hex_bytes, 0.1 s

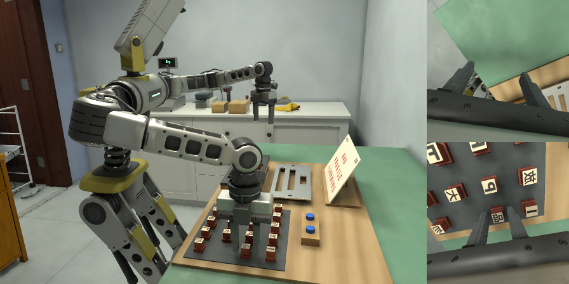R 51 411 605, 0 100 0, 96 0 -26, 32. L 198 295 1337, 0 100 0, 56 0 -83, 80. Base. Camera 448, -1 28 96, 100 5 0

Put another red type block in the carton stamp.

800800800800800800E7B80080080080080080045D800800800
